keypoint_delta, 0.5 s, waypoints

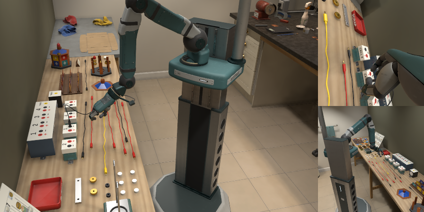R -287 813 1264, -39 90 20, -68 -13 -73, 10, tips 17 30 106, 17 65 108, 7 43 74. Base. Camera 947, 1 50 86, 100 -1 0

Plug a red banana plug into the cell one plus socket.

R583555464601521417579524430t500500500i500500500m500500499 B500500500
